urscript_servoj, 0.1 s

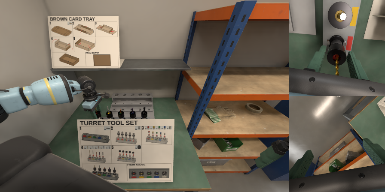R joints 90 62 -56 131 -77 111 -101, 319 -280 303, 0 1 -100, 17 99 1, 110. L joints 99 72 -96 97 -91 82 -52, 434 453 147, 0 -1 -100, -98 -21 0, 47. Torso joints 504. Base. Camera 114 30 605, 76 28 -58, 34 -94 0
servoj([1.5750, 1.0894, -0.9728, 2.2805, -1.3384, 1.9446, -1.7597]) # right
rq_move(0) # right
servoj([1.7245, 1.2550, -1.6774, 1.6989, -1.5925, 1.4320, -0.9103]) # left
rq_move(146) # left
set_torso([0.504])
set_base([0.000, 0.000, 0.0000])

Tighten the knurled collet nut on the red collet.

servoj([1.7030, 1.2587, -1.6502, 1.7029, -1.5997, 1.4356, -0.4035]) # left
